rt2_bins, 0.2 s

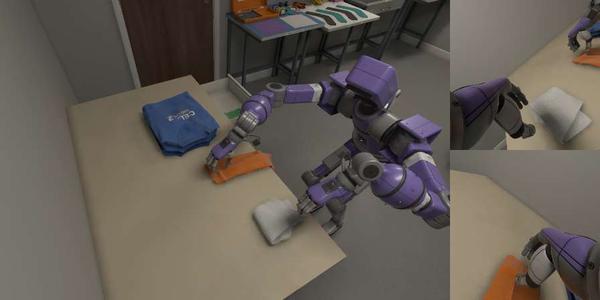R 765 -129 865, 8 0 -100, 100 1 8, 39, tips 15 20 124, 21 74 125, 4 74 125, -12 75 122. L 617 216 948, 14 -3 -99, -98 17 -14, 43, tips 15 -18 124, 21 -76 126, 4 -76 126, -13 -76 122. Base. Camera 1089 473 1697, -34 -60 -73, -88 48 2

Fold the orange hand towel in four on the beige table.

0 123 122 142 128 124 128 145 128 128 128 128 128 128 128 128 128 128 128 128 128 128 128 128 128 128 141 128 128 128 128 128 128 128 128 128 128 128 128 128 128 128
